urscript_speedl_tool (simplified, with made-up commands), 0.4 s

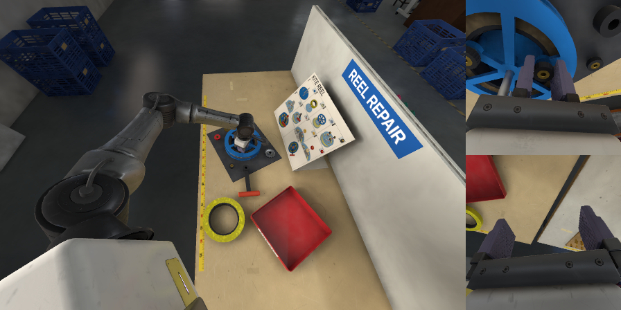R 398 381 -190, 0 100 0, 61 0 -79, 94. L 53 672 429, 0 100 0, -50 0 -86, 27. Head 52 60. Camera 742, 0 87 49, 100 0 0

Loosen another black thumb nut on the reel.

right: speedl(in_tool([0.000, 0.000, 0.000, 0.00, 0.00, 0.00]), a=5)
right: rq_move(0)
left: speedl(in_tool([0.000, 0.000, 0.000, 0.00, 0.00, 0.00]), a=5)
left: rq_move(142)
set_head([0.00, 0.00])
